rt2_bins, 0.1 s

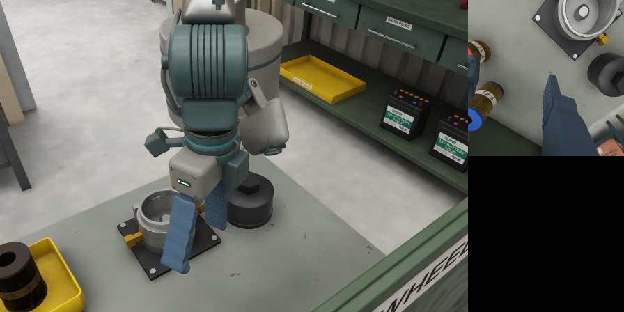R 646 259 136, -1 0 -100, -99 14 1, 83. Base. Camera 998 423 567, -73 -28 -62, -36 93 1

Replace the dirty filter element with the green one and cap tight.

0 121 145 128 127 128 128 20 128 128 128
